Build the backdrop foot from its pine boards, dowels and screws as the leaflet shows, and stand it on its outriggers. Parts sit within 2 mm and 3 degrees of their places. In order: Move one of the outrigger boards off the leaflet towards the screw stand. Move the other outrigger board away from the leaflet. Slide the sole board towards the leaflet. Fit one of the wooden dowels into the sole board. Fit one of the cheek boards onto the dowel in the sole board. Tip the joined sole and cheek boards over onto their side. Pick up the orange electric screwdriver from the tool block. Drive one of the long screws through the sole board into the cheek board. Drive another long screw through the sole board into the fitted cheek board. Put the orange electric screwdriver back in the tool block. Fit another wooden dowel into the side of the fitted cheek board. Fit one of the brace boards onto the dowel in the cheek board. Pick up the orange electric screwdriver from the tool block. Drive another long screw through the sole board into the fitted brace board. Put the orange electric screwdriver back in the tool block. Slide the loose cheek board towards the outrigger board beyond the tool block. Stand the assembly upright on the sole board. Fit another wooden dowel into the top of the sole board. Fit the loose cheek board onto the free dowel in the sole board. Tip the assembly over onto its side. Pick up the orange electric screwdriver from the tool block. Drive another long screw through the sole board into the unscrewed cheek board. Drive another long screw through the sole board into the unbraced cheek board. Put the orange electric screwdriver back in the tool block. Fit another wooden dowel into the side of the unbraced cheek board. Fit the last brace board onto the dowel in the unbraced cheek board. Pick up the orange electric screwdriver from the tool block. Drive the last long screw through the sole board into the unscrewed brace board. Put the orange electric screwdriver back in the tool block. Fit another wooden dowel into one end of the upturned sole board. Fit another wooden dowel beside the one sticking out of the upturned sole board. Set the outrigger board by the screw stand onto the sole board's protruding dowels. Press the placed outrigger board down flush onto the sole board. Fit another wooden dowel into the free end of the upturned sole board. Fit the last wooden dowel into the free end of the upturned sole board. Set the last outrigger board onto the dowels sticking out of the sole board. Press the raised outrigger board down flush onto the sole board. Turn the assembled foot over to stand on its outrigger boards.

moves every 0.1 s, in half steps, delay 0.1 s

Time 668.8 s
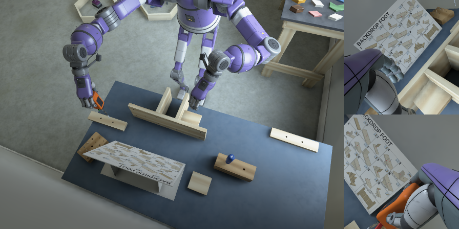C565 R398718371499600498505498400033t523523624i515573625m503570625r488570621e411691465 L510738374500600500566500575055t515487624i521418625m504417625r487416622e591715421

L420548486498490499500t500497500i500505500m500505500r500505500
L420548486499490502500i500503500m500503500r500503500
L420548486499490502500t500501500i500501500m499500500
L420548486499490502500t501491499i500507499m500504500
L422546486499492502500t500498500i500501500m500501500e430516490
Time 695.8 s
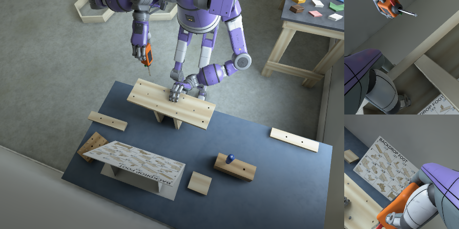C565 R458689410496600496478496403033t524523624i515572625m504569625r488565620e406669477 L482758388459505409518598497012t515468624i521440625m505442625r487445621e577756445

R483486507
R496494502
hold
hold
L500490500501500498500
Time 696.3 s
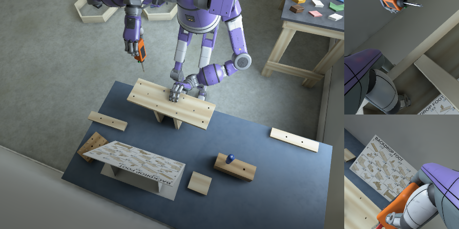C565 R453686412496600497478496403033t524523624i515572625m503569625r488565620e404668480 L482758388459505409518598497012t515468624i521440625m505442625r487445621e577756445

L498482496505500497500
L496472486514500493500
R500496503 L493464478523500491500
L489462472532498488500t503451469m500513494
L486466470537498485500e504482477
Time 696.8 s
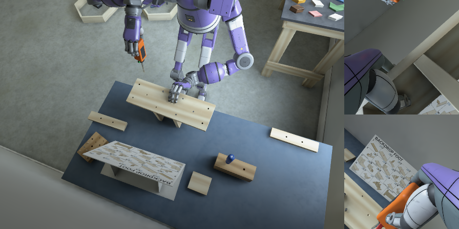C565 R453686412496600497478496403033t524523624i515572625m503569625r488565620e404667480 L481753384460521411523596512012t515468624i521440625m505442625r487445621e580753443

L486474470538500483500e501476469
L488482471538500483500e496472465
L490488475538500483500e491468461
L490490478540500482500e487464457
L491496479541500483500e483462456
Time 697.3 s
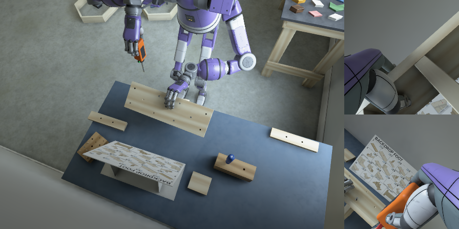C565 R453686412496600497478496403033t524523624i515572625m503569625r488565620e404668480 L478750376467558426538580546012t515469624i521440625m505442625r487445621e578746433

L491500479541500483500e480460456
L493510481541500483500e476462461
L492514482541500483500e473462464
L493518483541500483500e469464465
L493520483543498481500e467466468
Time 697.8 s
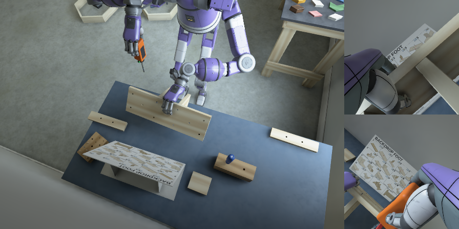C565 R453686412496600497478496403033t524523624i515572625m503569625r488565620e404668480 L476755371478584451548553570012t515469624i521440625m505442625r487445621e573738425

L495526485541498483500e463470473
L495528485541500483500e460472476
L495534488538500483500e458478482
L495532490534498485500e458482485
L497524495529498488500
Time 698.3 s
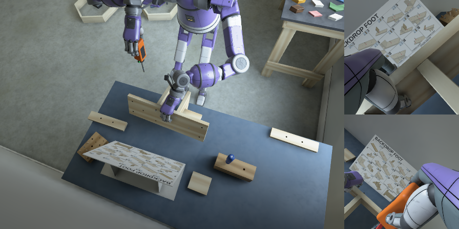C565 R453686412496600497478496403033t524523624i515572625m503569625r488565620e404668480 L475765368494599487553514583013t515469624i521440625m505442625r487445621e562731418

L500512497521500491500
L498500499
hold
L502494501503500497500
Lt504450468i499526487r501507497
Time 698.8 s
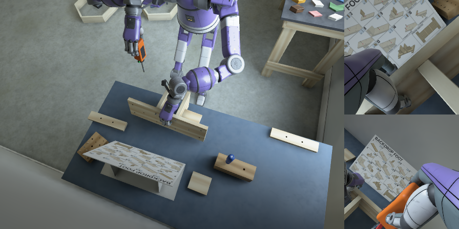C565 R453686412496600497478496403033t524523624i515572625m503569625r488565620e404668480 L474770367500600501554499584013t515469624i521440625m505442625r488445621e557729417

L500492503504500498500
L500492503
hold
hold
hold
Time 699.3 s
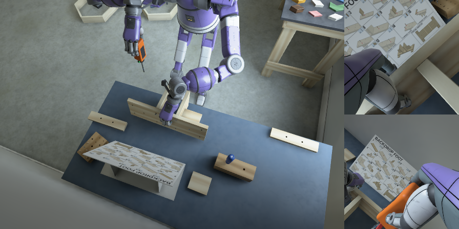C565 R453686412496600497478496403033t524523624i515572625m503569625r488565620e404668480 L474770367500600502554498584013t515469624i520440625m505442625r488445621e557729417

hold
hold
hold
L500498500505500497500
L498508499510498495500
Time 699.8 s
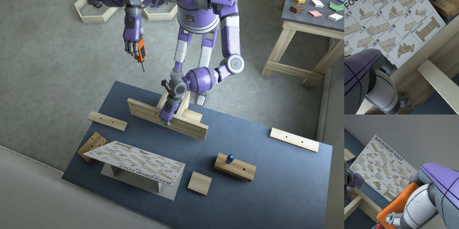C565 R453686412496600497478496403033t524523624i515572625m503569625r488565620e404668480 L474770367501600502554498584013t515469624i520440625m505442625r488446621e556729417

L498518499513498491500
L498526496516498487500
L498524496513500491500
L498518499509500492500
L500510500
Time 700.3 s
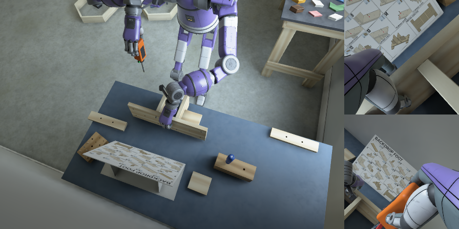C565 R453686412496600497478496403033t524523624i515572625m503569625r488565620e404668480 L474777367507599512552486584013t515469624i520440625m505442625r488446621e551729416

L500502500
Lt504449467
hold
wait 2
L500500503500500500500t502458478i500520491m500510496r501505498
Lt500485496i500507498m500503499r500502499
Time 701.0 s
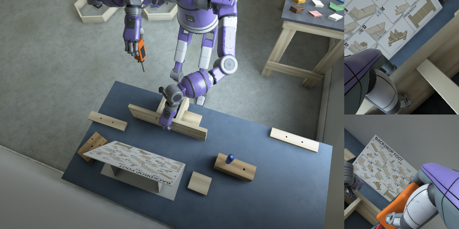C565 R453686412496600497478496403033t524523624i515572625m503569625r488565620e404668480 L474780367509599513552484584013t515469624i520440625m505442625r487445621e549730417

Lt500501500i499500500m500499500r500499500
Li499499500m500499500r500499500
Lt500501499i500498500m500498500r500498500
Lt500501500i500498500m500498500r500498500
Lt500505500i500495500m500494500r500493500
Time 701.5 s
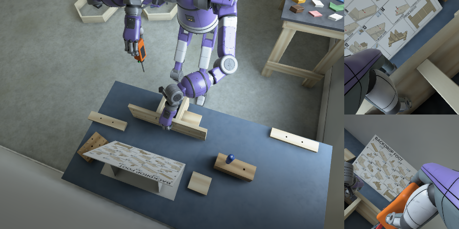C565 R453686413496600497478496403033t524523624i515572625m503569625r488565620e404668480 L474779367508599513552485584018t516471624i520438625m505440625r487443621e549730417

Lt500509500i500487500m500487500r500485500
Lt500511500i500484500m500485500
Li501490500m500490500r500487500
Lt499504500i501498500
hold
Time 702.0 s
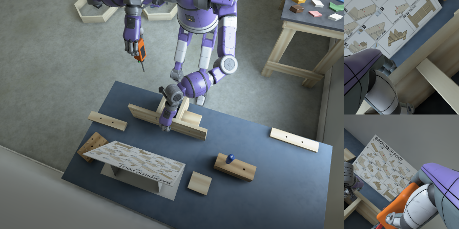C565 R453686413496600497478496403033t524523624i515572625m503569625r488565620e404668480 L474780367509599513552484584044t515482624i520422625m504424625r487427621e549730417

Li500502500
hold
L500498500t500499500
L498490499
L498476496
L497456495
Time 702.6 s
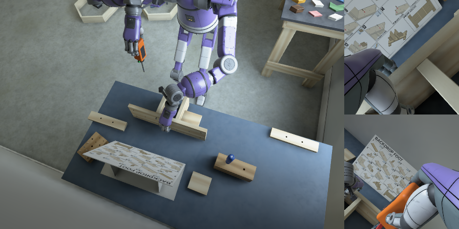C565 R453686413496600497478496403033t524523624i515572625m503569625r488565620e404668480 L474779367509599513552484584044t515483624i521424625m504424625r487423621e549730417

L495440493
L492430491
L492432491e489462485
L495450493e494468489
L500468494
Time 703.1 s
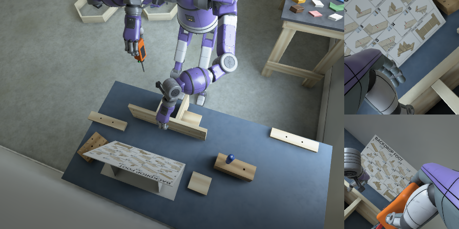C565 R453686413496600497478496403033t524523624i515572625m503569625r488565620e404668480 L472763365509599513552484584044t515483624i521424625m504424625r487423621e547722414

L500484497
hold
hold
L500494506500508500500
L500488513500518503500
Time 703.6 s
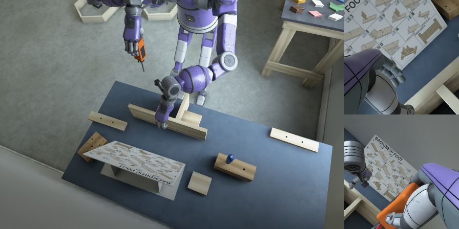C565 R453686413496600497478496403033t524523624i515572625m503569625r488565620e404668480 L472759364509599513552484584044t515483624i521424625m504424625r487423621e547720413

L499480520499530504500
L496474529499542507500
L495470533499550507500
L495474533499552507500
L497482534499554507500
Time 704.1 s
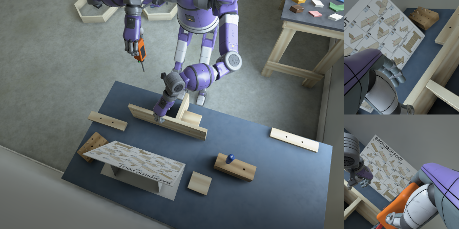C565 R453686413496600497478496403033t524523624i515572625m503569625r488565620e404668481 L471752371508599509579488560044t515483624i521424625m504424625r487423621e553719412

L497490534499554507500
L495496533499552507500
L497498534499552507500
L498502533499552507500
L498504533499552507500
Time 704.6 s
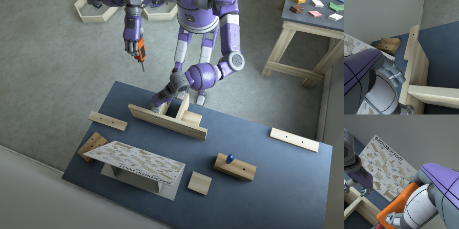C565 R453686413496600497478496403033t524523624i515572625m503569625r488565620e404668480 L470750380504600504599495514044t515483624i521424625m504424625r487423621e554721413

L497510534499554507500
L495516533499552507500
L495526533499550507500e487508502
L498530530498548506500
L499526523499538504500
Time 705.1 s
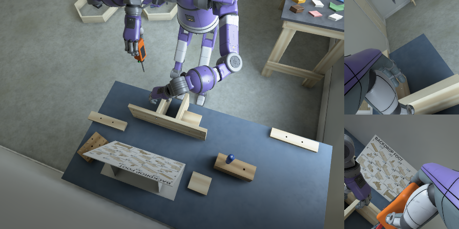C565 R453686413496600497478496403033t524523624i515572625m503569625r488565620e404668480 L469754388499600502595502469044t515483624i521424625m504424625r487423621e552723414

L498514514500522503500
L499506507499510502500
hold
L500500500500500500500
hold
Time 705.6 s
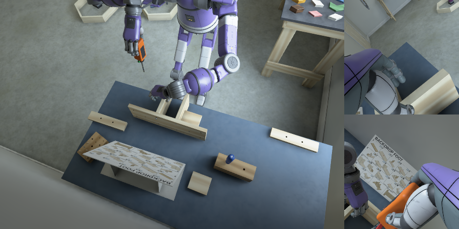C565 R453686413496600497478496403033t524523624i515572625m503569625r488565620e404668480 L469758392497600501587504451044t515483624i521424625m504424625r487423621e550725414

L500502500
L500508500
L500518500
L500532500
L499546502
L499552502
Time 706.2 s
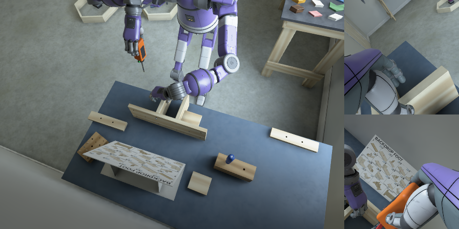C565 R453686413496600497478496403033t524523624i515572625m503569625r488565620e404668480 L469763392497600502587504451044t515483624i521424625m504424625r487423621e550728416

L499552502
L499546502
L499536502
L500522500
L500514500
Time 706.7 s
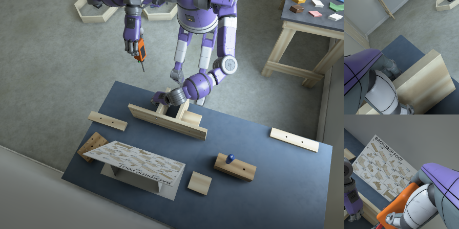C565 R453686413496600497478496403033t524523624i515572625m503569625r488565620e404668480 L468775392497600502587504451044t515483624i521424625m504424625r487423621e549732418

hold
hold
hold
Lt500495500i500505500m500506500r500505500
Lt500489500i500511500m500511500r500511500
Lt500489500i500512500m500512500r500511500
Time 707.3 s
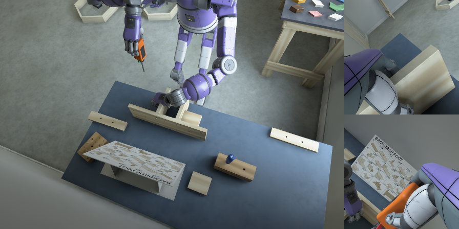C565 R453686413496600497478496403033t524523624i515572625m503569625r488565620e404668480 L468776392497600502587504451042t515482624i521425625m504425625r487424621e549732418

Lt500489500i500512500m500511500r500511500
Lt500492500i500505500m500505500r500504500
Lt500497500i500504500m500504500r500504500
Lt501492498i500507498m500502499r500506500
Lt503473488i499518493m500508496
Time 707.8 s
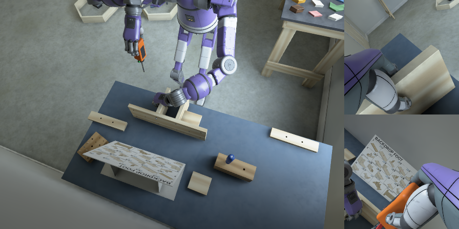C565 R453686413496600497478496403033t524523624i515572625m503569625r488565620e404668480 L468776392497600502587504451016t515470625i521437626m504439626r487438621e549732418

Lt506458476i498527487m500513493
L500500500t505461479i498525488m500511494r501506498
Li498526488m500512495r501507497
Lt504463481i496525489
Lt502467484i496522491m501510497r501505498
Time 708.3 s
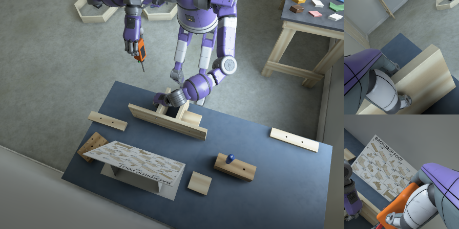C565 R453686413496600497478496403033t524523624i515572625m503569625r488565620e404668480 L468776392497600502587504451012t517467624i523439625m503441624r487442621e549732418

Lt502471487i498520492m501508497r501504498
Lt501476490i498517494m501507497r500503499
Lt500482493i498513495m501505498
L500500500498500496500t499484495i498512496m501504499r500502499
L499500502497500495500t499485495i499511496
L497500500497500492500t500482494i499513496m500504498
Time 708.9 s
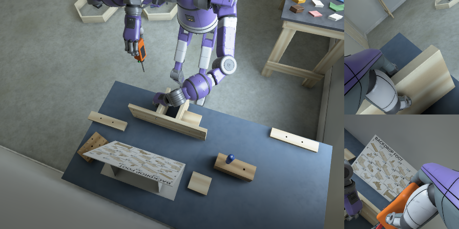C565 R453686413496600497478496403033t524523624i515572625m503569625r488565620e404668480 L468776392499600500587501451014t515469624i521439625m505441625r487443621e548732418

L497500500497500492500t501479493m500505498
L497500500497500495500t501474490i499516494m500506497
L499500502498500496500t502472488i499517493m500506497r500502499
Lt501472489
Lm500506498
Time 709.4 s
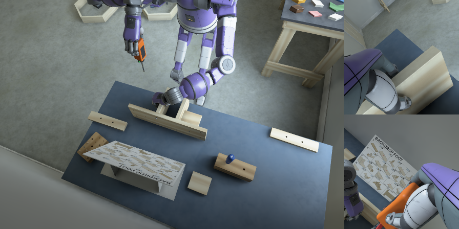C565 R453686413496600497478496403033t524523624i515572625m503569625r488565620e404668480 L468776392504600499587496451013t515469624i521440625m504441625r487443621e547731418

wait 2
L498500499498500499500t501476491i500514495m500505498
L497500500498500496500t501478492i500513495r501501500
L497500500498500493500t500479493m501504499
L497500500498500493500t500480493i499512496
Lm500503499
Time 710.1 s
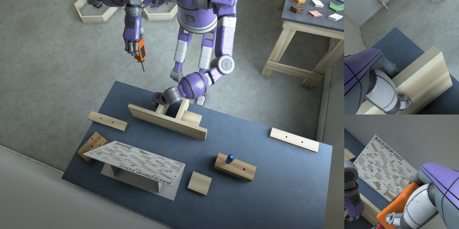C565 R453686413496600497478496403033t524523624i515572625m503569625r488565620e404668480 L467776392507600498587493451014t515469624i521440625m504441625r488443621e545730417

Lt500480493i499511496
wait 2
L500500500497500497500t500479493i499512496
L499500502498500496500
L497500500498500496500t500478492m501504498
L497500500498502496500
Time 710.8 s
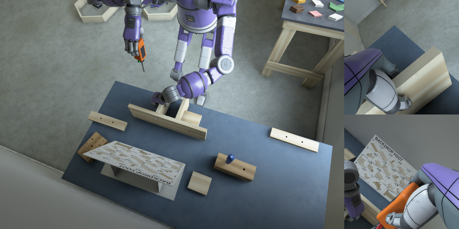C565 R453686413496600497478496403033t524523624i515572625m503569625r488565620e404668480 L467777392510599497587490451014t515470624i520440625m504441625r488443621e544729417

L497500500498502496500
Lt500476492i500513496
L500500500t500476491i500514495
hold
L502500501t500477492i500513495m500504499
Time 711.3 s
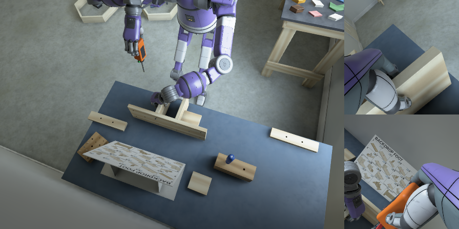C565 R453686413496600497478496403033t524523624i515572625m503569625r488565620e404668480 L467777392511599496586488451014t515469624i521440625m504441625r488443621e543729417

Lt500478492
L502500501500500500500
L500498503t500479493i499512496m500503499
L500498503502500501500t500480493r499500500
L499496502i499511496
Lt500481493
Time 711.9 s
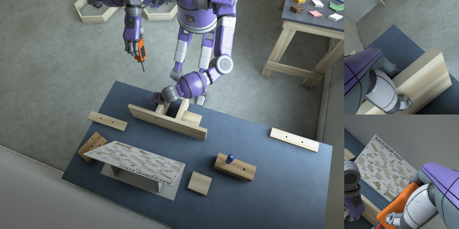C565 R453686413496600497478496403033t524523624i515572625m503569625r488565620e404668480 L467776392510599497587489451014t515469624i521440625m504441625r488443621e544729417

L499496502500502500500
hold
Lt500478492i500512496r501501500
Lt500477491i500513495m500504498
Lt500488497i500507498m500502499r500501500
Lt500501500i499500500m500501500r499500500
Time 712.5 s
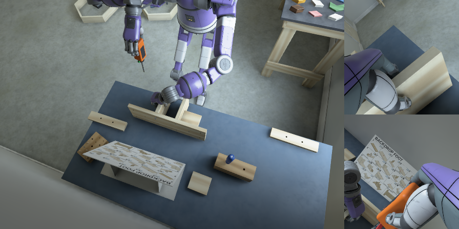C565 R453686413496600497478496403033t524523624i515572625m503569625r488565620e404668480 L467776392510599497586489450014t515469624i521439625m504441625r488443621e544729417

Li499499500m500499500r499499500
L500498500t500501500i500498500m500498500r500498500
Lt500501500i500498500m500497500r500497500
Lt500502500i500497500m500497500r500496500
Lt500508499i500492500m500490500r500488500
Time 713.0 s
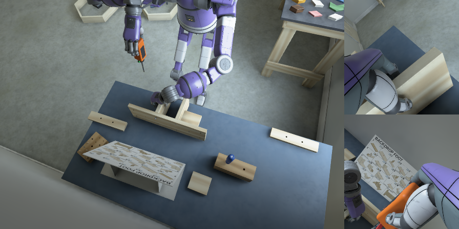C565 R453686413496600497478496403033t524523624i515572625m503569625r488565620e404668480 L467776392510599497586489450021t515473625i521437626m504438625r487440621e544729417

Lt500513499i500487500m500486500r501488500
Lt500509500r500487500
Lt500504500r500492500
hold
Lt500499500
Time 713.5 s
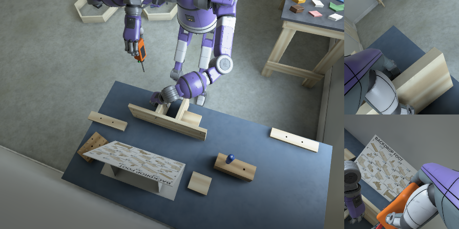C565 R453686413496600497478496403033t524523624i515572625m503569625r488565620e404668480 L467776392510599497586489450044t515483624i521424626m504424625r487424622e544729417

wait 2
L500496500
L499488502
L496474502
L496456502e499476489
L495442503
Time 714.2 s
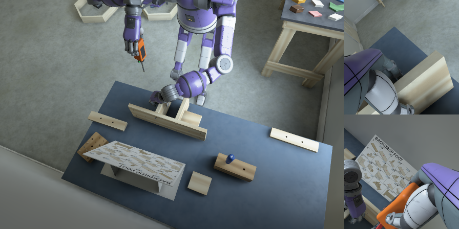C565 R453686413496600497478496403033t524523624i515572625m503569625r488565620e404668480 L466772393510599497586489450044t515483624i521424626m504424625r487423621e544726416

L493436502
L493442502
L496460502
L499478502
L499492502
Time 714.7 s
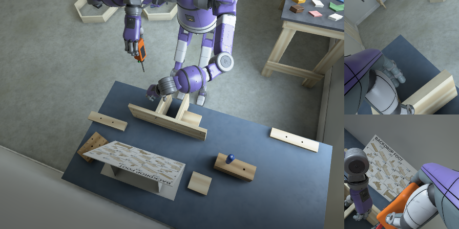C565 R453686413496600497478496403033t524523624i515572625m503569625r488565620e404668480 L465758393510599496586489450044t515483624i521424626m504424625r487423621e543721414

hold
hold
hold
hold
L502496494500492500500
L505490488502482501500
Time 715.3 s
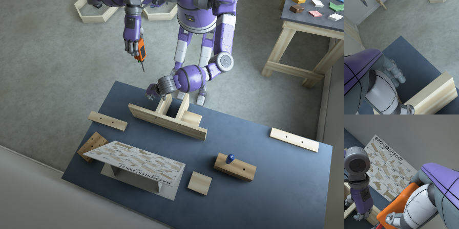C565 R453686413496600497478496403033t524523624i515572625m503569625r488565620e404668481 L465757393511599497587489452044t515483624i521424626m504424625r487423621e543721414

L507482482500468503500
L510476477497458503500
L512474471497452503500
L513476469499450504500
L513484469499448504500
